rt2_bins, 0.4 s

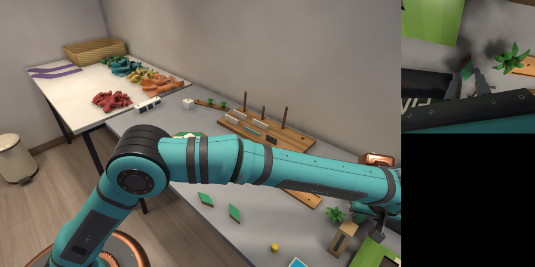R 940 -281 28, 26 32 -91, -78 63 0, 28. Base. Camera 387 -508 637, 25 77 -59, 94 -35 -5

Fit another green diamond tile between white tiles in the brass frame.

0 128 128 141 128 128 128 199 128 128 128
